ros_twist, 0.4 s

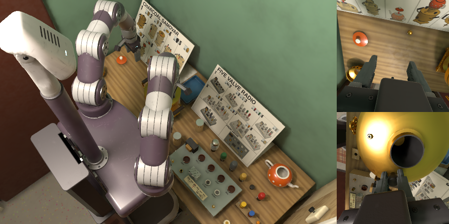R 368 110 239, -1 0 -100, 88 47 -1, 21. L 403 462 183, 1 0 -100, 0 -100 0, 66. Base. Camera -80 -465 1483, 28 37 -88, 78 -62 -2

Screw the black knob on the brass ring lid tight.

right_twist: {linear: {x: 0.001, y: 0.002, z: 0.000}, angular: {x: 0.00, y: 0.00, z: -1.70}}
right_gripper: {position: 0.000}
left_twist: {linear: {x: 0.000, y: 0.000, z: 0.000}, angular: {x: 0.00, y: 0.00, z: 0.00}}
left_gripper: {position: 0.066}
cmd_vel: {linear: {x: 0.000, y: 0.000}, angular: {z: 0.000}}
